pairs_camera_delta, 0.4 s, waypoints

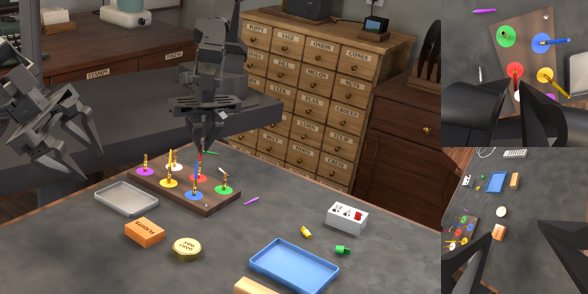R -202 23 837, 56 74 36, -18 53 -83, 66. L -40 -3 1178, -10 90 42, -91 8 -40, 13. Camera 597, 10 -90 -42

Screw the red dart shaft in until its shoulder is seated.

R: position x=+0 y=-1 z=+0 rotation rx=+0.0 ry=+0.2 rz=-0.3 | L: rotation rx=+5.0 ry=-44.1 rz=-20.6
